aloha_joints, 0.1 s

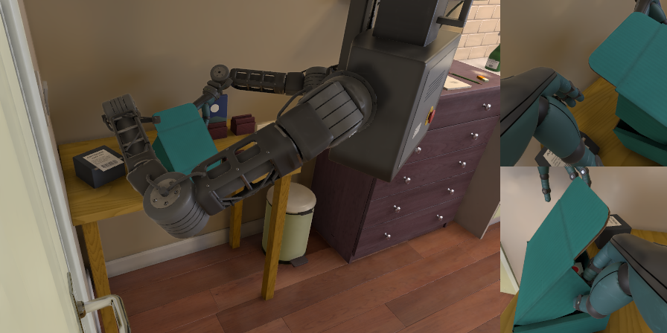R joints 57 17 -53 52 98 -71 -32, 605 -30 121, -42 33 -84, 53 84 6, 3, tips 14 37 124, 20 53 124, 4 56 126, -13 50 122. L joints 40 48 -39 93 75 -50 -17, 628 227 182, 17 -19 -97, -73 63 -25, 96, tips 15 8 124, 21 -102 125, 4 -102 125, -13 -103 122. Torso joints 426. Base. Camera -207 881 752, 46 -71 -53, -81 -58 7
[0.702, 0.845, -0.678, 1.622, 1.313, -0.879, -0.305, 0.99, 0.015, 0.008, 0.124, 0.021, -0.102, 0.125, 0.004, -0.102, 0.125, -0.013, -0.103, 0.122, 0.987, 0.289, -0.920, 0.908, 1.707, -1.236, -0.552, 0.03, 0.014, 0.037, 0.124, 0.020, 0.053, 0.124, 0.004, 0.056, 0.126, -0.013, 0.050, 0.122, 0.426, 0.000, 0.000, 0.000]

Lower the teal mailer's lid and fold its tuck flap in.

[0.661, 0.885, -0.669, 1.757, 1.096, -0.827, -0.030, 1.00, 0.015, 0.008, 0.124, 0.021, -0.103, 0.125, 0.004, -0.102, 0.125, -0.013, -0.103, 0.121, 0.985, 0.293, -0.923, 0.913, 1.702, -1.233, -0.548, 0.00, 0.017, 0.039, 0.124, 0.020, 0.053, 0.124, 0.004, 0.051, 0.123, -0.013, 0.050, 0.122, 0.426, 0.000, 0.000, 0.000]
